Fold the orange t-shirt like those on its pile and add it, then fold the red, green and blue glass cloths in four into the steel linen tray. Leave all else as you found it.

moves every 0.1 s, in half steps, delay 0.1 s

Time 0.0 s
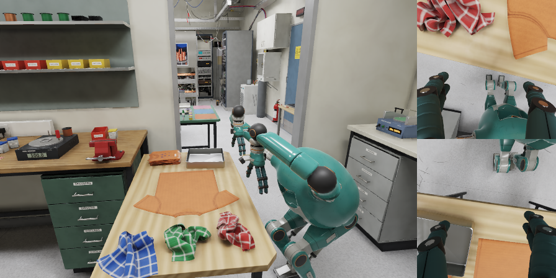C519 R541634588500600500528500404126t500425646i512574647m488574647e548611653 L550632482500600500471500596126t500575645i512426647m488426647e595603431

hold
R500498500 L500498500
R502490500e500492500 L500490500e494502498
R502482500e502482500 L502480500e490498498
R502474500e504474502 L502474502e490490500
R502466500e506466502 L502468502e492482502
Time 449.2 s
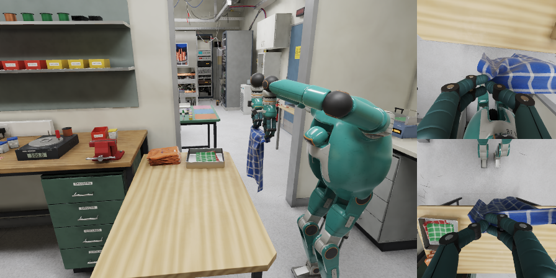C519 R560589554500600500515500401000t500495642i512506644m488506644e584543624 L567589511500600500485500599000t500506642i512495644m488493644e610542452

R504564501 L506564499
R502564500 L504564501
R504564501 L504566501
R504566501 L504566501
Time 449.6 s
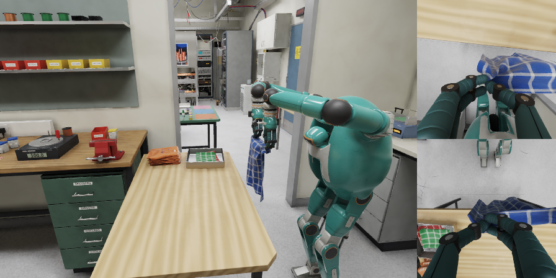C519 R561601554500600500515500401000t500495642i512506644m488506644e582549626 L568601511500600500485500599000t500506642i512495644m488493644e609549450

R504568501 L504568501e496526497
R502568500 L504566501
R502566502 L504564501
R502564502 L504564501
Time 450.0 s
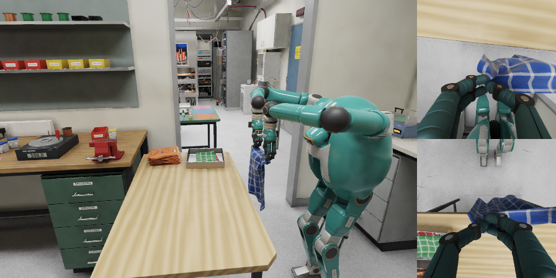C519 R562617554500600500515500401000t500495642i512506644m488506644e581556627 L569617511500600500485500599000t500506642i512495644m488493644e608555449

R502558500 L502560500
R500554500e496520497 L502554500
R500548500 L500548500
R496544499 L496544499
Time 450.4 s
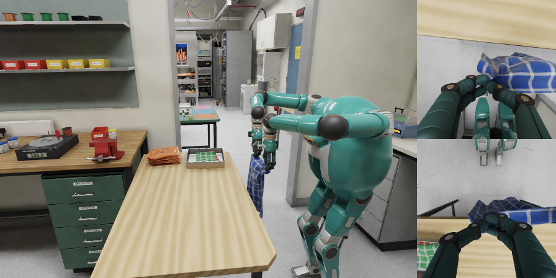C519 R563630554500600500515500401000t500495642i512506644m488506644e580562627 L569630512500600500485500599000t500506642i512495644m488493644e607562449

R492542499 L492542499
R484540498 L486540498
R480538497 L480536497
R476532496 L476532496
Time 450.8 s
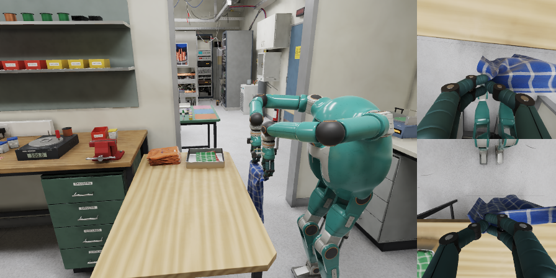C519 R561639554500600500515500401000t500495642i512506644m488506644e580567625 L568639511500600500485500599000t500506642i512494644m488493644e606567449

R474528496 L474528496
R472520496 L474522496
R474514496 L474516496
R472510496 L472510496
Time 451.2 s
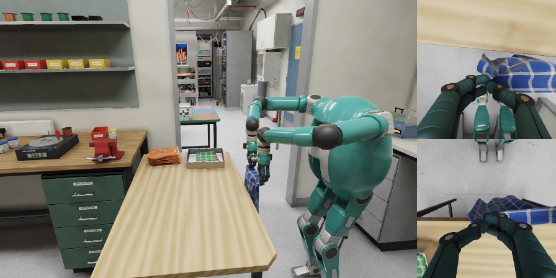C519 R556646553500600500515500401000t500495642i512506644m488506644e579571623 L562645510500600500485500599000t500506642i512494644m488493644e604571452

R472508496 L472508496
R472506496 L470506496
R470506496 L470506496
R468506495 L468506495
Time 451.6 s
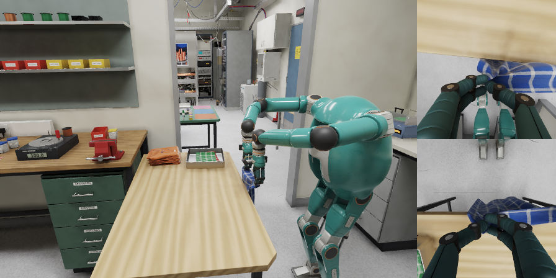C519 R550647553500600500515500401000t500495642i512506644m488506644e578573620 L557647510500600500485500599000t500506642i512494644m488493644e603573454

R466504495 L466506495
R466504495 L466504495
R464504495 L464504495
R462502494 L462502494
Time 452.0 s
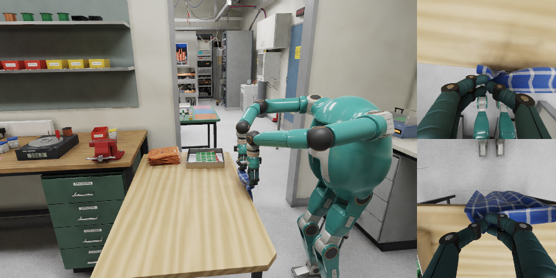C519 R543649551500600500515500401000t500495642i512506644m488506644e578575615 L549648508500600500485500599000t500506642i512494644m488493644e601574458

R460502494 L460502494
R460502494 L460502494
R462500494e499498467 L462502494
R477500494 L474500496
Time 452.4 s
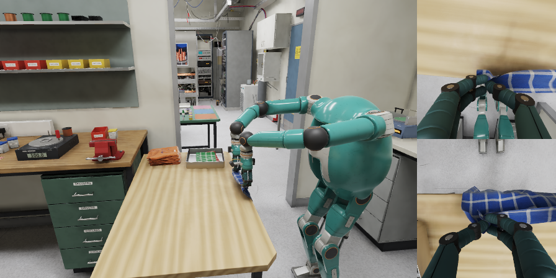C519 R534649550500600500515500401000t500495642i512506644m488506644e578577609 L541649507500600500485500599000t500506642i512494644m488493644e599576464

hold
R500500500
hold
hold
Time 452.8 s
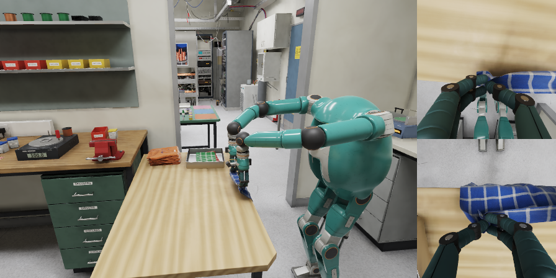C519 R531649549500600500515500401000t500495642i512506644m488506644e578576606 L538649507500600500485500599000t500506642i512494644m488493644e598576466

hold
R498500500
R498502500
hold
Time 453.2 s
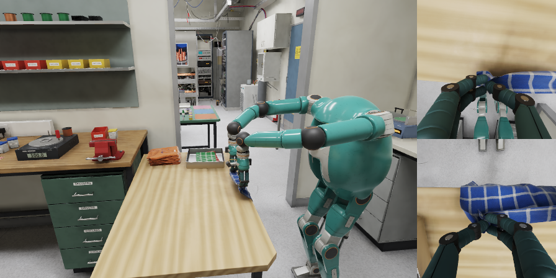C519 R531649550500600500515500401000t500495642i512506644m488506644e578576606 L538649507500600500485500599000t500506642i512494644m488493644e599576466

hold
hold
hold
B504500500
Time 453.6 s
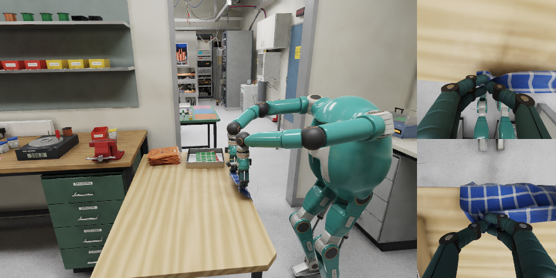C519 R531650549500600500515500401000t500495642i512506644m488506644e578576606 L538649507500600500485500599000t500506642i512494644m488493644e599576466

B513500500
B525500500
B536500500
B546500500
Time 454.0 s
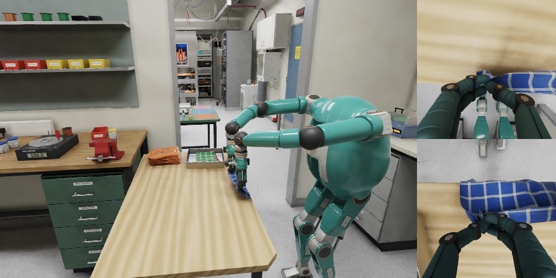C519 R527649549499600500515500401000t500495642i512506644m488506644e572576605 L534648506499600500485500599000t500506642i512494644m488493644e593576465

B554500501
B561500501
B564500500
B566500500
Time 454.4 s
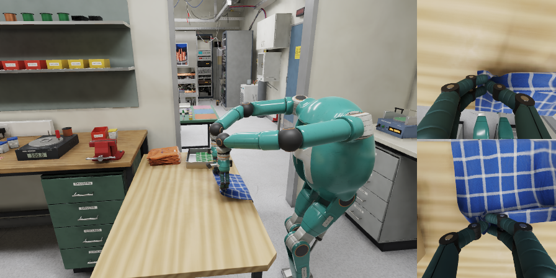C519 R504649545500600500516500401000t500495642i512506644m488506644e550576602 L511648502500600500485500599000t500506642i512494644m488493644e571576462

B566500501
B564500501
B560500500
B552500500
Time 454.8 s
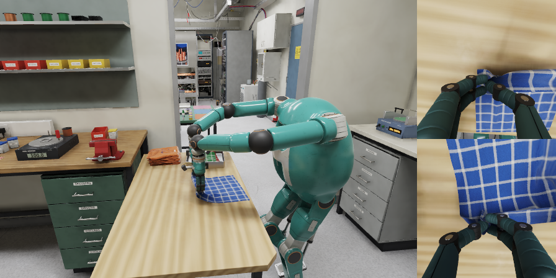C519 R476649541500600500516500401000t500495642i512506644m488506644e522576598 L483648498500600500485500599000t500506642i512494644m488493644e544576458

B544500500
B534500500
B524501500
B513501500
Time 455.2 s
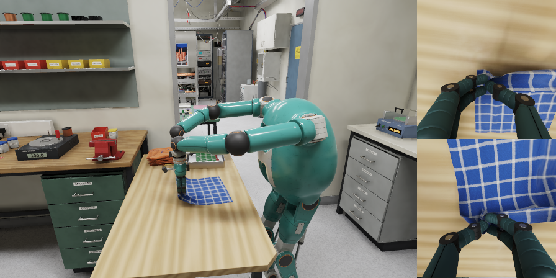C519 R456650538500600500516500401000t500495642i512506644m488506644e503576595 L463649495500600500485500599000t500506642i512494644m488493644e524576455

hold
hold
hold
hold
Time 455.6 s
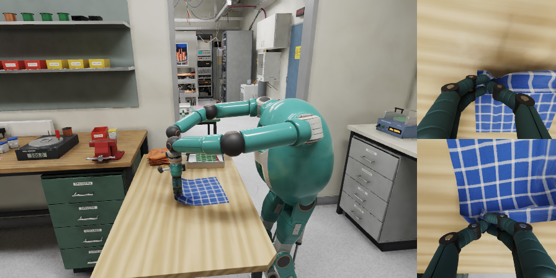C519 R453650537500600500516500401000t500495642i512506644m488506644e499576594 L460649494500600500485500599000t500506642i512494644m488493644e521576454

hold
hold
hold
R513478506500498500500 L515476506
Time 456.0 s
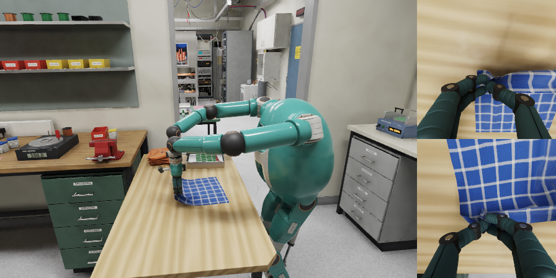C519 R453650537500600500516500401000t500495642i512506644m488506644e500576594 L460649494500600500485500599000t500506642i512494644m488493644e521576454

R524458512 L528458512500498500500
R530452513500498500500 L536452516500496500500
R534462513500496500500 L538462514
R532470513 L537466512500496498500
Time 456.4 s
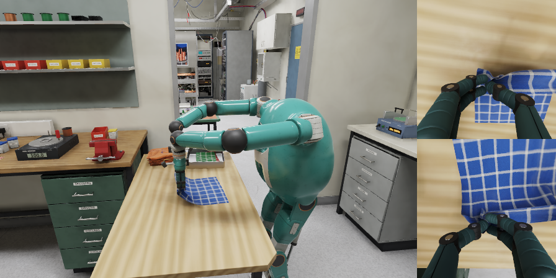C519 R457643539500600500517500401000t500495642i512506644m488506644e500572600 L465642496500600500483500599000t500506642i512494644m488493644e522572450

R532472513500496500500 L537470512
R535478511 L537478512500496500500
R535482511500498498500 L539482512
R535488511500496498500 L539488510500496500500
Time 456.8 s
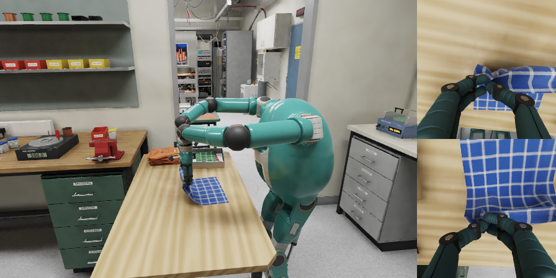C519 R464637542499600500519500402000t500495642i512506644m488506644e500568607 L473636499500600500481500598000t500506642i512494644m488493644e524568446

R537496512e505488523 L537494510
R539504510 L539500510
R539508510 L541508510500500498500
R539516510 L541516508
